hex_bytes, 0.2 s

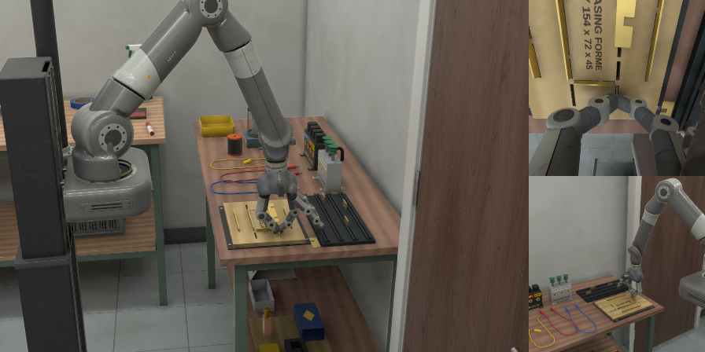R 45 887 1791, 5 100 1, 99 -5 15, 0, tips 0 -9 174, 30 114 165, 0 6 175, -30 115 165. Base. Camera 911, 0 38 93, 100 -1 0

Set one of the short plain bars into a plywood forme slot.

800800800800800800FFF8008008008008127FA8008008008008087F1800800800
